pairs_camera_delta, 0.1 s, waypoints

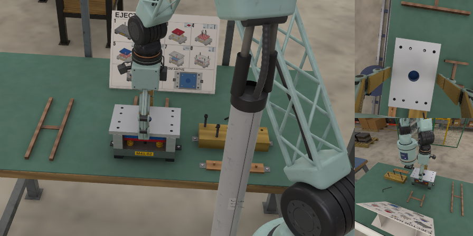R -102 7 1509, -5 77 63, 3 -63 78, 156. Base. Camera 1069, 5 -78 -63

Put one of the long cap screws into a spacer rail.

position x=+0 y=-2 z=-2 rotation rx=-0.2 ry=-0.4 rz=-0.1 | base forward=+0 left=-1 turn_left=+0.0
